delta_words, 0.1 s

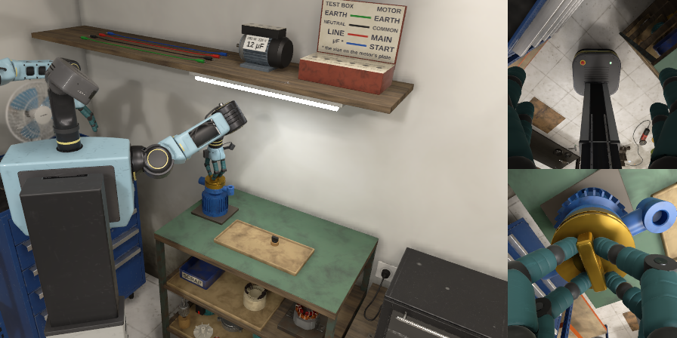R -124 852 1580, 1 100 0, 56 0 -83, 9, tips 19 -18 129, 19 7 128, -19 18 130, -19 -7 129. L -632 622 1480, 0 100 0, 97 0 24, 112, tips 19 66 131, 19 -66 131, -19 -66 131, -19 66 131. Base. Camera 1038, 2 46 89, 100 -4 0

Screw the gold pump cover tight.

R left 1 up 1 away 1 tipaway 0 close 9t500517493i500476485m500474487r500522487 L left 1 B500500500
